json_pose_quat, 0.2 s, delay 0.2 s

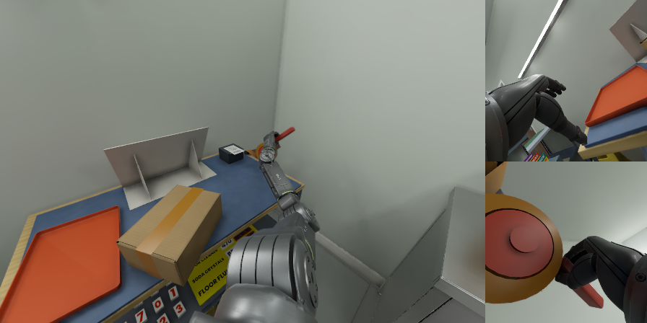R 130 -919 1046, -47 -86 -17, 60 -46 66, 16, tips 13 24 104, 17 52 105, 4 52 105, -10 52 100, -22 50 92. L 448 -40 971, 73 -24 -64, -61 20 -77, 81, tips 13 11 103, 18 -89 104, 3 -90 105, -11 -90 102, -24 -88 86. Base. Head -74 29. Camera 76 -91 1373, 24 -84 -49, -96 -27 0
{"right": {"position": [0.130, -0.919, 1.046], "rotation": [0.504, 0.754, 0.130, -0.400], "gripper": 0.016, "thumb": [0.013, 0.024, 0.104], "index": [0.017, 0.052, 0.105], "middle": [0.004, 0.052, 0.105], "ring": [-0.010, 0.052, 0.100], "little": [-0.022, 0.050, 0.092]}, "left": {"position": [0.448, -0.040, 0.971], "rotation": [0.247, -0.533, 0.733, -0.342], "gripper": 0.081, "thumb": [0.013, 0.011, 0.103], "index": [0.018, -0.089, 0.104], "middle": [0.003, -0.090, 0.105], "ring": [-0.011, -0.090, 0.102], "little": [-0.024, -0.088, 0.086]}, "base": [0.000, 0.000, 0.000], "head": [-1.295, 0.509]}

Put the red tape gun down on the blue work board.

{"right": {"position": [0.149, -0.952, 1.002], "rotation": [0.521, 0.751, 0.205, -0.349], "gripper": 0.001, "thumb": [0.014, 0.059, 0.087], "index": [0.017, 0.037, 0.099], "middle": [0.004, 0.045, 0.103], "ring": [-0.010, 0.048, 0.099], "little": [-0.021, 0.046, 0.091]}, "left": {"rotation": [0.247, -0.533, 0.733, -0.343], "gripper": 0.080, "thumb": [0.013, 0.011, 0.104], "index": [0.018, -0.088, 0.104], "ring": [-0.010, -0.090, 0.102]}}
